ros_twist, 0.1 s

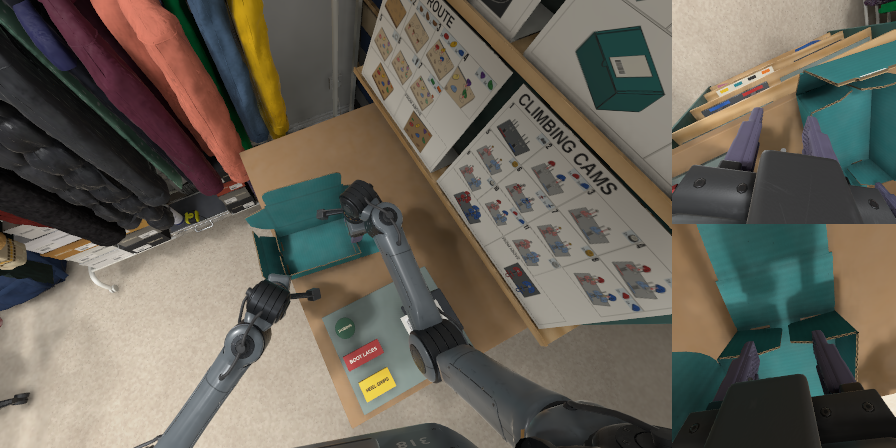R 489 -101 81, 1 0 -100, -99 -13 -1, 61. L 332 120 105, 23 3 -97, 94 -27 21, 46. Base. Head -9 69. Camera 215 -8 855, 36 -5 -93, -15 -99 0

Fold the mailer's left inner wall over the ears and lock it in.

right_twist: {linear: {x: 0.000, y: 0.000, z: 0.000}, angular: {x: 0.00, y: 0.00, z: 0.00}}
right_gripper: {position: 0.062}
left_twist: {linear: {x: -0.031, y: 0.168, z: -0.023}, angular: {x: 0.29, y: -0.04, z: -1.17}}
left_gripper: {position: 0.054}
cmd_vel: {linear: {x: 0.000, y: 0.000}, angular: {z: 0.00}}
head: {pan: 0.00, tilt: 0.00}
